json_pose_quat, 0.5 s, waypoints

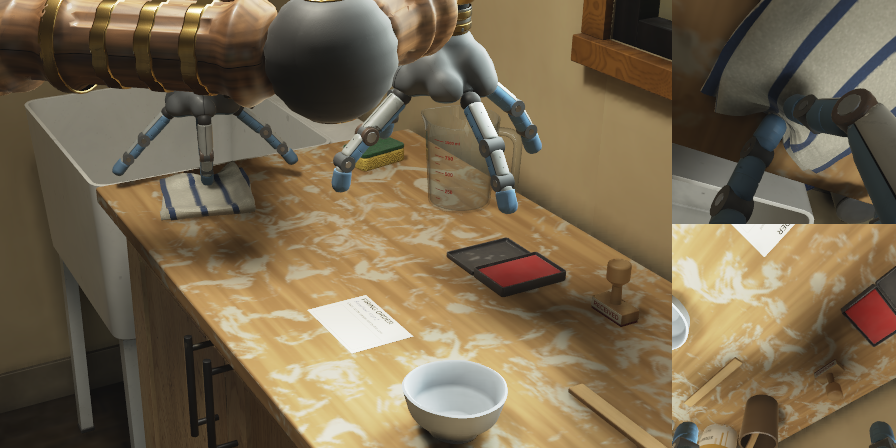R 672 -296 1117, 0 0 -100, 100 1 0, 195, tips 0 -136 159, 138 0 162, 0 138 162, -138 0 162. L 589 304 919, -3 -7 -100, -31 -95 7, 4, tips 0 13 178, 146 0 157, 0 -11 179, -146 0 158. Camera -23 -1371 1635, 41 81 -42, 89 -46 -1
{"right": {"position": [0.672, -0.296, 1.117], "rotation": [0.000, -0.705, -0.710, 0.001], "gripper": 0.195, "thumb": [0.000, -0.136, 0.159], "index": [0.138, 0.000, 0.162], "middle": [0.000, 0.138, 0.162], "ring": [-0.138, 0.000, 0.162]}, "left": {"position": [0.589, 0.304, 0.919], "rotation": [0.036, 0.987, -0.159, -0.007], "gripper": 0.004, "thumb": [0.000, 0.013, 0.178], "index": [0.146, 0.000, 0.157], "middle": [0.000, -0.011, 0.179], "ring": [-0.146, 0.000, 0.158]}}

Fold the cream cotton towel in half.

{"right": {"position": [0.672, -0.297, 1.117], "thumb": [0.000, -0.137, 0.159], "middle": [0.000, 0.138, 0.161], "ring": [-0.139, 0.000, 0.162]}, "left": {"position": [0.588, 0.303, 0.918], "gripper": 0.000, "thumb": [0.000, -0.004, 0.170], "index": [0.132, 0.000, 0.168], "middle": [0.000, 0.010, 0.165], "ring": [-0.132, 0.000, 0.169]}}
